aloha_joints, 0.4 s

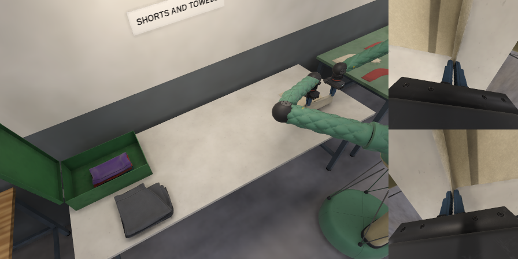R joints 105 36 -119 111 -79 68 -20, 692 -108 104, -11 1 -99, 99 -4 -11, 6. L joints 93 40 -103 110 -86 81 -23, 700 116 113, -12 0 -99, -99 3 12, 6. Torso joints 677. Base. Camera -95 1289 1317, 63 -22 -75, -44 -89 -11
[1.627, 0.696, -1.796, 1.916, -1.495, 1.421, -0.402, 0.05, 1.838, 0.626, -2.082, 1.931, -1.371, 1.194, -0.347, 0.05, 0.677, 0.000, 0.000, 0.000]

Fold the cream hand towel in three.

[1.594, 0.619, -1.795, 1.709, -1.306, 1.530, -0.553, 0.07, 1.773, 0.576, -2.058, 1.740, -1.156, 1.320, -0.533, 0.06, 0.677, 0.000, 0.000, 0.000]
